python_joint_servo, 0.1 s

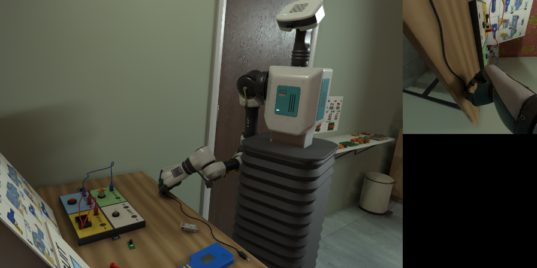R joints -16 2 113 -43 -65 8, 325 -367 14, -13 -62 -77, 98 -21 0, 0, tips 15 37 124, 16 58 125, 7 44 63, -10 41 57, -22 41 51. Torso joints 350. Base. Camera 1079 367 501, -78 -58 -22, -61 79 7
arm.servo_j([-0.280, 0.031, 1.966, -0.743, -1.135, 0.136])
arm.gripper.move(0.000)
arm.move_thumb(0.015, 0.037, 0.124)
arm.move_index(0.016, 0.058, 0.125)
arm.move_middle(0.007, 0.044, 0.063)
arm.move_ring(-0.010, 0.041, 0.057)
arm.move_little(-0.022, 0.041, 0.051)
torso.move(0.350)
base.move(0.000, 0.000, 0.000)

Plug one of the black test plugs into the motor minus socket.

arm.servo_j([-0.276, 0.031, 1.998, -0.730, -1.163, 0.109])
arm.move_thumb(0.016, 0.048, 0.120)
arm.move_index(0.018, 0.045, 0.120)
arm.move_middle(0.007, 0.045, 0.062)
arm.move_ring(-0.010, 0.043, 0.056)
arm.move_little(-0.021, 0.041, 0.051)
